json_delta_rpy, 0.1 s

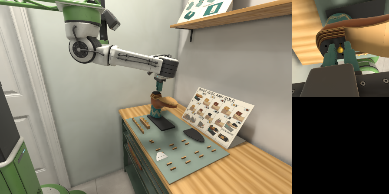R 826 164 1063, 0 2 -100, 0 -100 -2, 18. Base. Camera 286 -680 1365, 42 84 -35, 90 -44 2

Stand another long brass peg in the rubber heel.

{"arm": {"position": {"x": -1.7, "y": -0.1, "z": 4.2}}}
